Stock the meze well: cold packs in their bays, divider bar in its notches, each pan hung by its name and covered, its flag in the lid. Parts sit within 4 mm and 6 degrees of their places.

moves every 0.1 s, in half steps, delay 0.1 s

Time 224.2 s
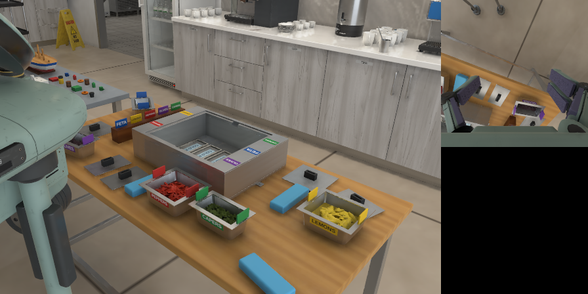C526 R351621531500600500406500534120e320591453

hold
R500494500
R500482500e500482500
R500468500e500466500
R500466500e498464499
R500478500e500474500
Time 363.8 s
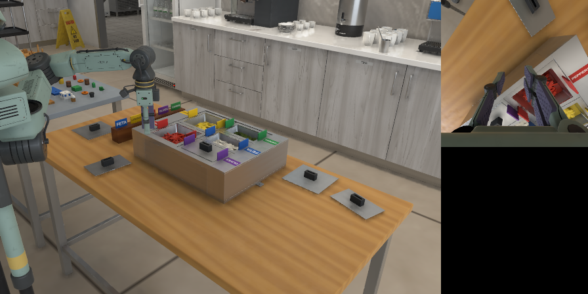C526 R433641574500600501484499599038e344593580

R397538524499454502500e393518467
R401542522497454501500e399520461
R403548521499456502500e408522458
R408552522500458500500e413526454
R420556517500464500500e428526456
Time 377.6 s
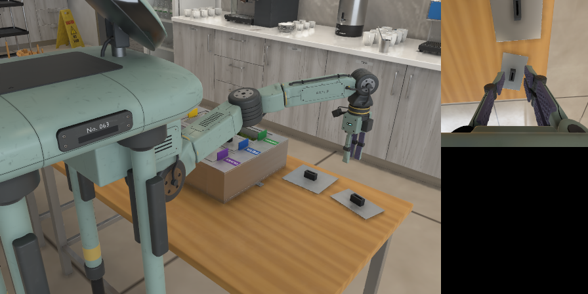C526 R611650533500600500577500564038e524605523

R527570458500520500500e519528489
R516562475500512500500
R506552490
R502536497
R500522500
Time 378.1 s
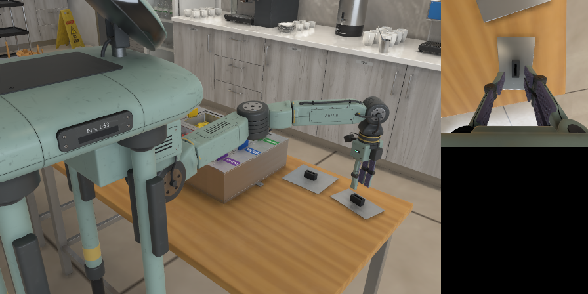C526 R616665525499600500585501553038e527611522

R500510500
hold
hold
R502506501
R504514500501502498500
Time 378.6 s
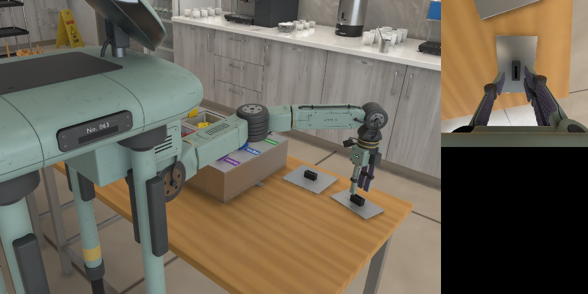C526 R616668525499600500585501553038e526612522

R504528500
R502536501
R502536501
R500532500500500500462e499512502
R500522500e500502500
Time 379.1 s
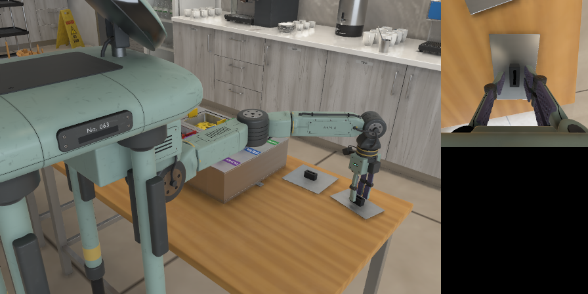C526 R617677525500600500585500553038e527617522

R500512500e497500501
Re500502500
R500500500
hold
hold
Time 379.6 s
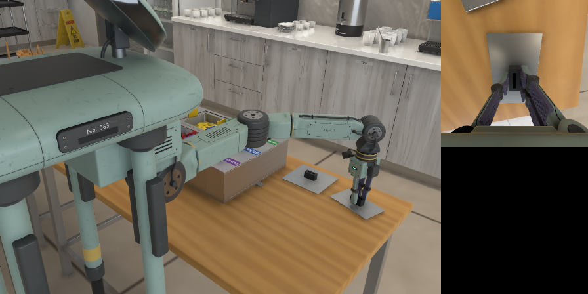C526 R617679525500600500585500553020e527617522

hold
hold
R498502499
hold
hold
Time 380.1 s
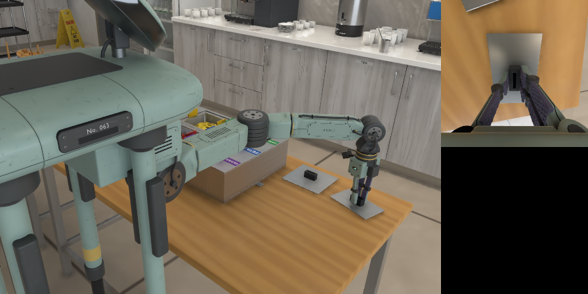C526 R617679525500600500585500553019e527617522

hold
R500492500
R500480500
R493460507
R481444514500498500500
R464432529500496500500
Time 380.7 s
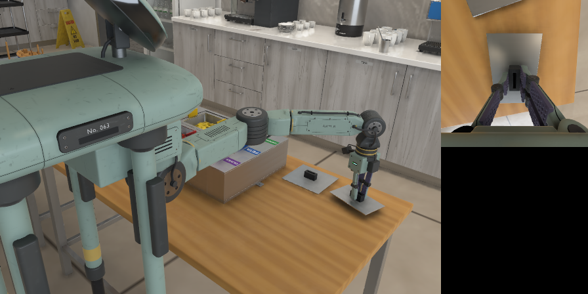C526 R616673526500600500585500553019e526615523

R450432541500496500500
R436434552499494502500e442464539
R431438556499494502500e438462537
R429442559499494502500e433468533
R428448561499494502500e436474530
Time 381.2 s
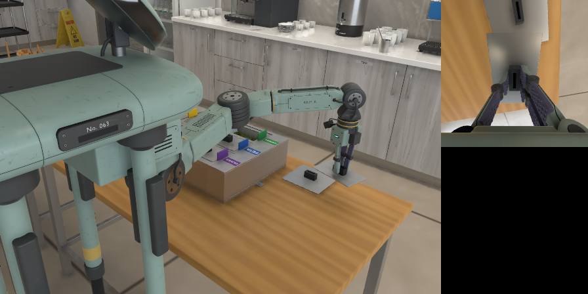C526 R599654540500600501582499557019e509605534

R425450561499494502500e435476527
R425452561500494500500e434476524
R421454563500494500500e434476522
R423456565499494502500e440480516
R424460563499492502500e442484513
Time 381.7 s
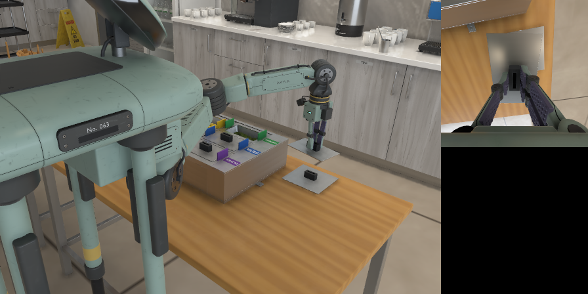C526 R578641558500600500579500562019e491599541

R424464563499492502500e446484510
R420464565500494500500e444484509
R420468565500494500500e445486508
R420472565502492501500e449488505
R420474565501492503500e454488501
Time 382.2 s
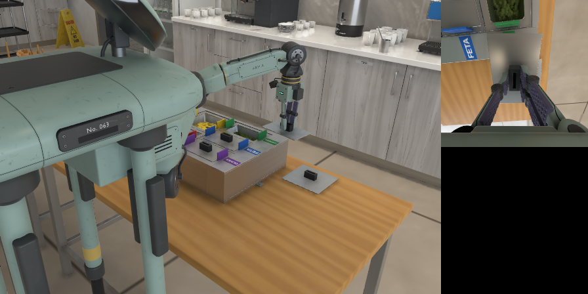C526 R560633573501600500575500567019e479595543

R418478569499494502500e455492500
R418482569500494500500e458494502
R416490567502492501500e461496501
R420500565502492501500e464502501
R426516560500494500500e467508503
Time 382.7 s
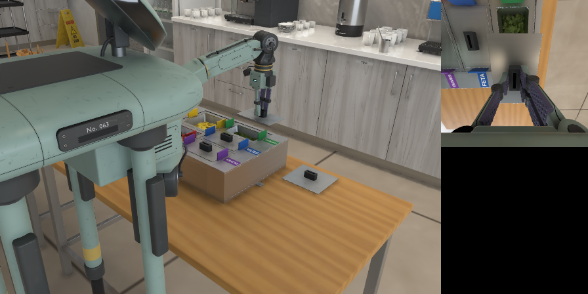C526 R538629592500600500570500571019e467593544

R441530548500496500500
R464540529
R484540514502498501500
R494534506
R499520502
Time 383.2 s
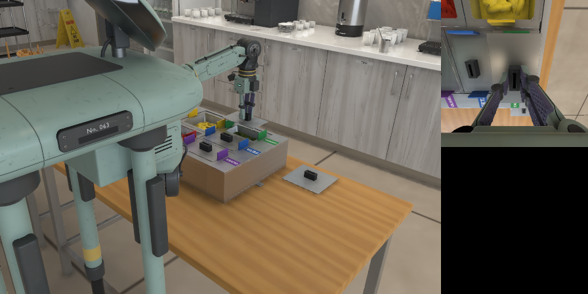C526 R527638601500600500568500574019e460598545

R500508500
hold
hold
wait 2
R503506499
R506514499501500498500
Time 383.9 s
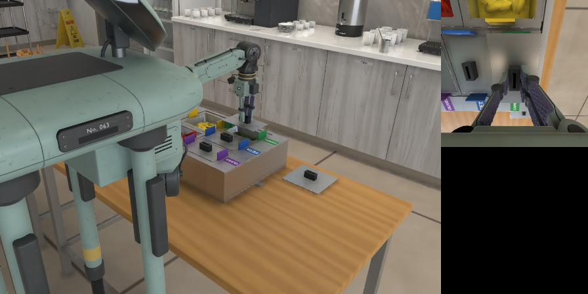C526 R527640601500600500568500574019e459600545

R506526499
R502534501
R500534500e492512502
R500528500e493506500
R500520500
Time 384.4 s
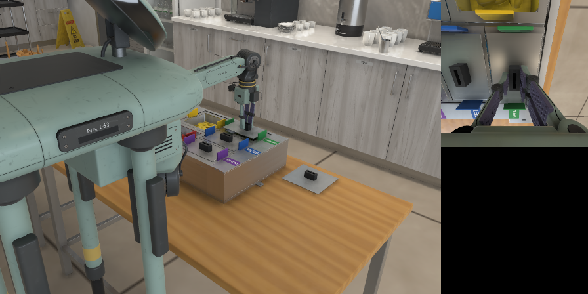C526 R528647601500600501568499574019e458603546

R500512500
R500506500
hold
hold
R500500500500500500510
hold
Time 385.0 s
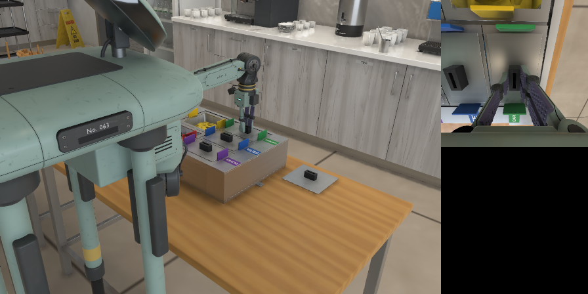C526 R527650601500600500568499574019e457604546

hold
hold
hold
hold
R500490500
R501478498500500500508
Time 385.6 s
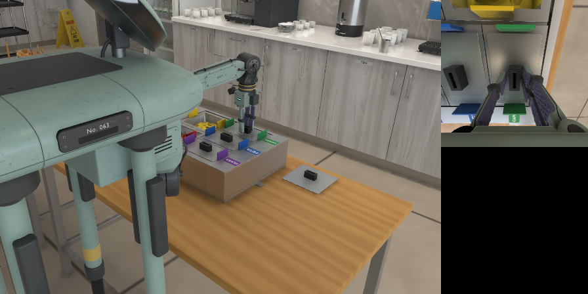C526 R527649601500600500568499574030e457604546

R503460499
R507448497
R526448486
R547460471e532472494
R571480456500502500500
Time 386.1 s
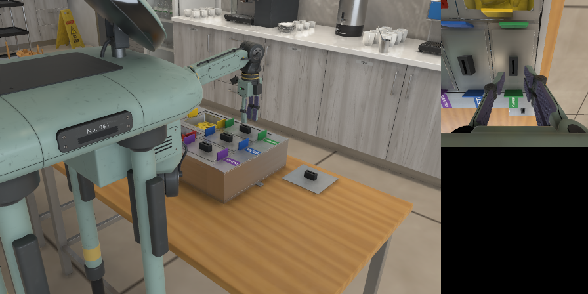C526 R533637598501600500568499574038e462598545

R587494446
R593506443
R594516442e559502497
R593524443e564504496
R589528446500500500500e564510493
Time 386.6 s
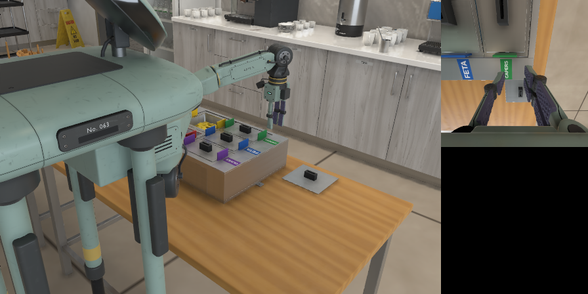C526 R557640582500600500568500573038e478598544

R588536445e562516492
R589542446e566520490
R583550449500500500500e567524488
R576558452e561526487
R563566462
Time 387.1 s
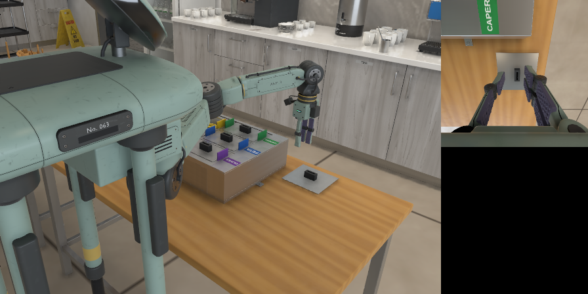C526 R578650569499600500568501573038e492603541

R545568474
R523562486
R509552494
R501536498
R500522500
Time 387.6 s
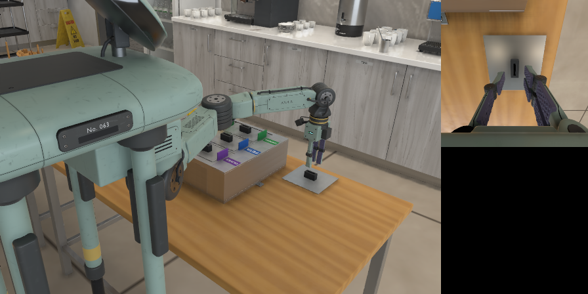C526 R587667564499600500568500573038e500612540

R499510502
hold
hold
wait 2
R501506498
R500514500498500499500
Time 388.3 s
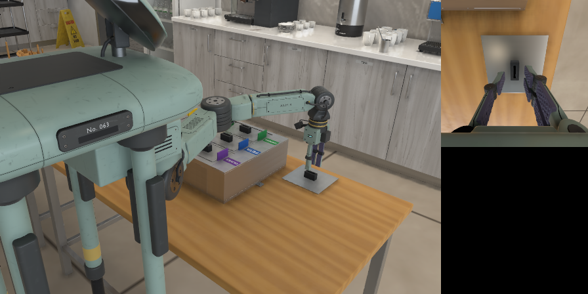C526 R586669564500600500568500573038e499614540

R500526500e499506502
R500534500
R500536500
R500532500500500500462
R500522500
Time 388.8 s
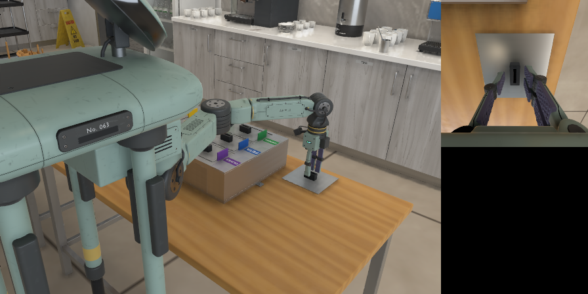C526 R587675564500600500568500573038e499616540

R500512500
hold
R500502500
hold
hold
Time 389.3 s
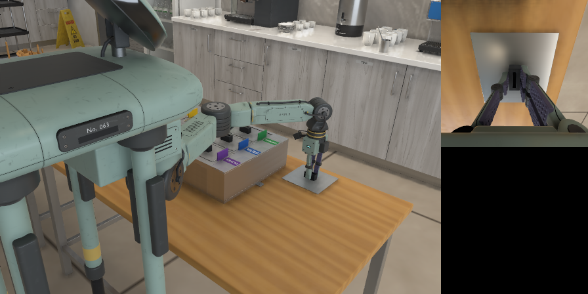C526 R587679564500600500568500573020e499618541

R500492500
R500480500
R500458500
R500436500
R500414500e506454494
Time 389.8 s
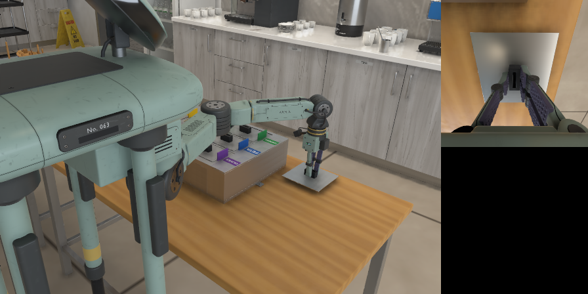C526 R587674564500600500568500573019e499616541

R500404500e508448491
R500400500e510446488
R501402498e514450485
R500412500e517456485
R500426500e514464485
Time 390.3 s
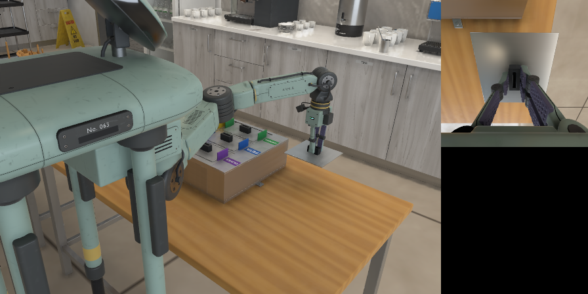C526 R587647564500600499568500573019e502601537

R500444500e513472487
R500454500
R500470500
R500480500
hold
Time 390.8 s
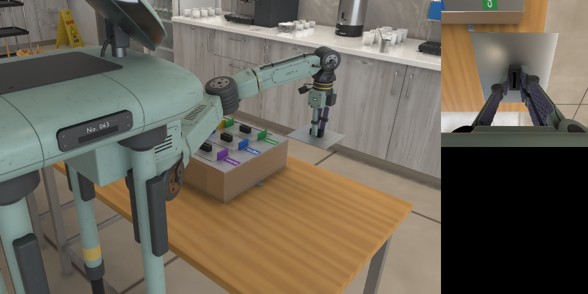C526 R587635564500600500568500573019e504596535

hold
hold
B500501500
B500503500
R500498500 B500506500
B500509500
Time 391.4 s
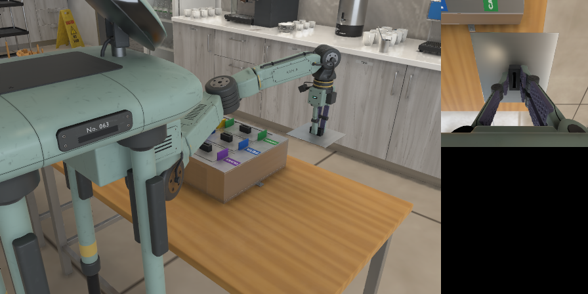C526 R586634564500600500568500573019e504596535

B500512500
B500515500
B500518500
B500520500
B501523500
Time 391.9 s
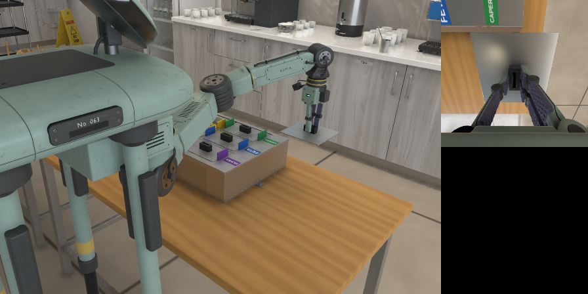C526 R580634570500600500568500573019e497596541

B501526500
B500529500
B500531500
B500533500
B501535500
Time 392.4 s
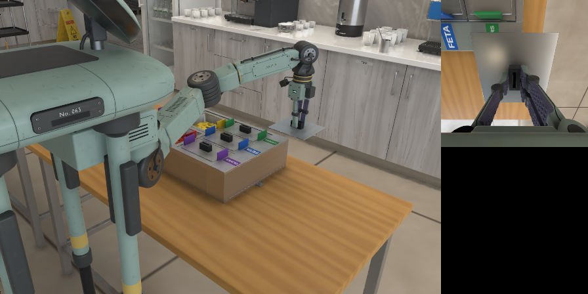C526 R570634580500600500568500573019e486596552

B501537500
B500539500
B500540500
B500541500
B501543500
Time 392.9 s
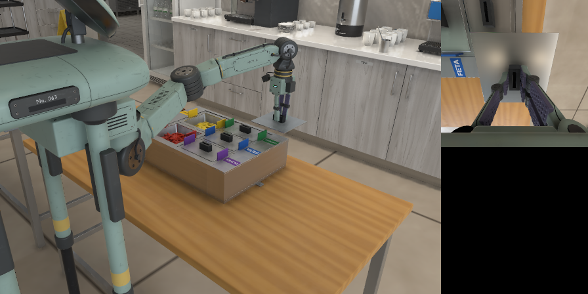C526 R556634593500600500568500573019e474596564

B501543500
B501545500
B500545500
B500545500
B500546500
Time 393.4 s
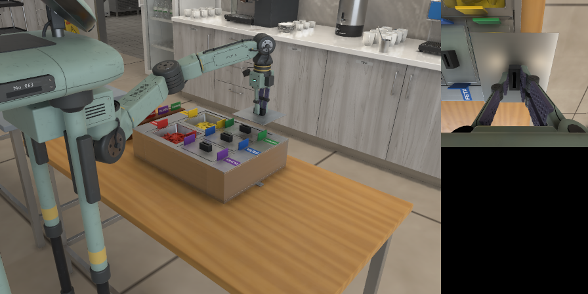C526 R539634610500600500568500573019e457596580

B501546500
B501545501
B501545501
B500544500
B500544500
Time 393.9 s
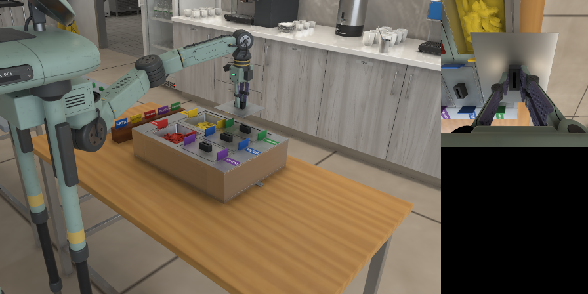C526 R519634629500600500568500573019e435596601

B500542500
B501540500
B501539500
B501538500
B500535500
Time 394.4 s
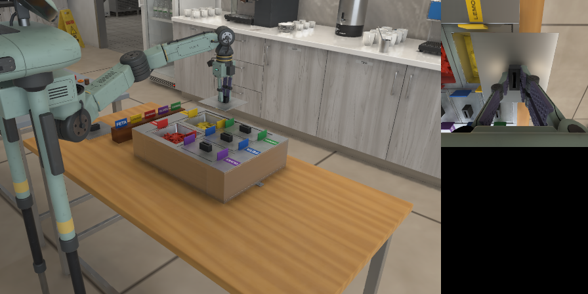C526 R505634643500600500568500573019e422596613

B500533500
B500532500
B501530500
B501528500
B500525500
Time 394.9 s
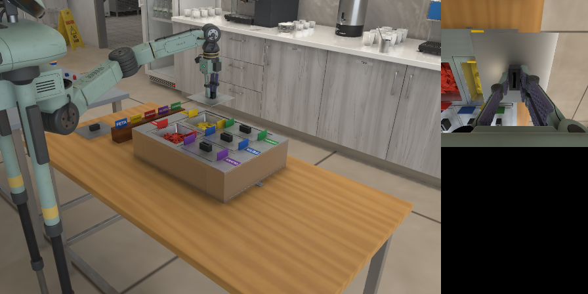C526 R491634657500600500568500573019e407596628

B500522500
B500519500
B500516500
B500513500
B500511500
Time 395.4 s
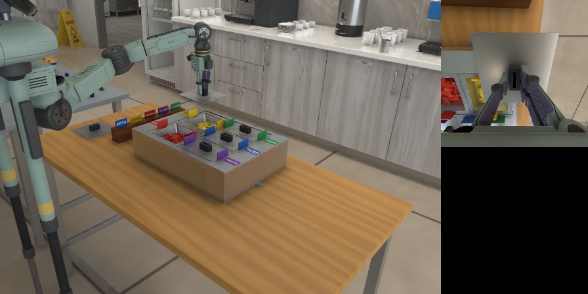C526 R483634664500600500568500573019e400596635

B500508500
hold
hold
hold
hold
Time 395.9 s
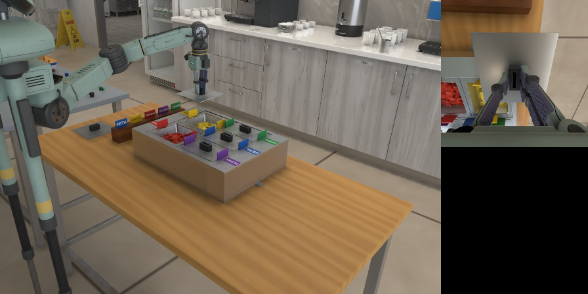C526 R481634665500600500568500573019e399596636

hold
R503502492
R505506482
R508510462
R511510445
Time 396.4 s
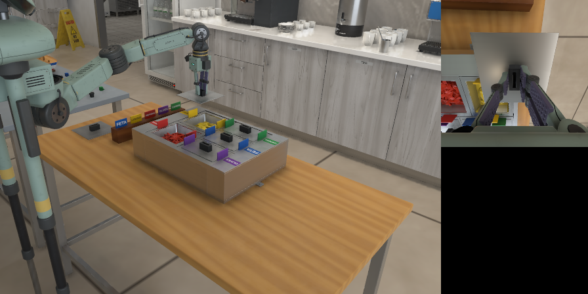C526 R482635663500600500568500573019e398596636

R520504425
R523496408e508496495
R524490404e514486490
R522486407499498502500e519486486
R522490414e519492486
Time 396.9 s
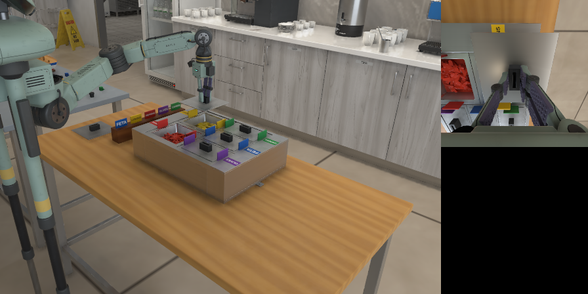C526 R487635638500600500568500574019e400595635

R519500429e516498489
R512514451
R507526471
R503524488
R500516496
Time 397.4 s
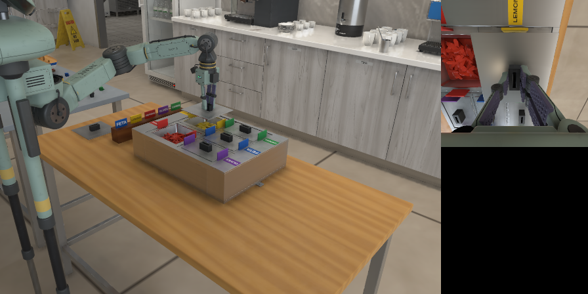C526 R490638626499600500568500574019e403597634

R498508499
hold
hold
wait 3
R498504503501500498500
R497512505
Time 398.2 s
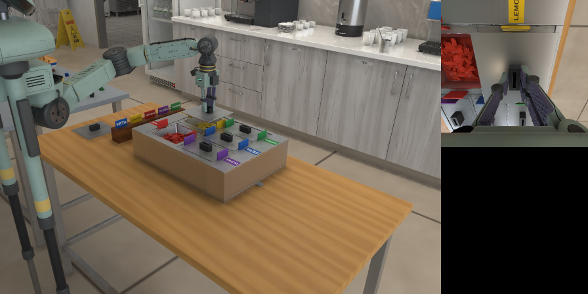C526 R490640626500600500568500574019e402598635

R497524505
R498534503
R499534502
R500528500e495508504
R500518500
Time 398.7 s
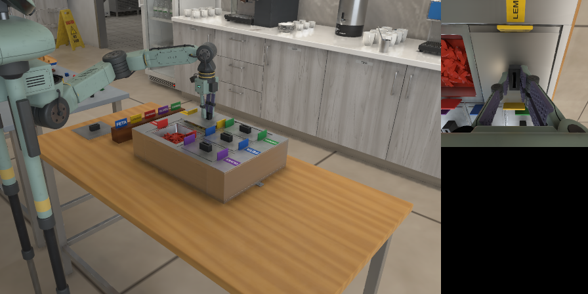C526 R490648627500600500568500574019e401602637

R500512500
hold
hold
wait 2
R500502500501502498510
hold
